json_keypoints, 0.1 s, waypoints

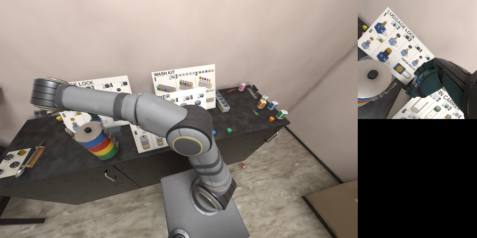R 410 367 291, 8 3 -100, 99 -6 8, 36, tips 13 15 105, 18 64 105, 3 63 106. Base. Head -15 50. Camera 13 141 642, 62 -17 -77, -26 -97 0
{"arm": {"points": [400.4, 363.4, 410.9, 382.2, 369.0, 289.1, 438.2, 365.5, 293.6], "thumb": [12.8, 14.7, 104.9], "index": [17.7, 63.8, 105.2], "middle": [3.3, 63.2, 105.5]}, "base": [0.0, 0.0, 0.000], "head": [-0.260, 0.880]}

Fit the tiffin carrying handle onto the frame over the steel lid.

{"arm": {"points": [401.2, 363.4, 410.2, 382.8, 369.1, 288.4, 439.0, 365.5, 292.9], "index": [17.6, 63.8, 105.1], "middle": [3.3, 63.3, 105.5]}, "base": [2.4, -80.9, 0.000], "head": [-0.253, 0.878]}
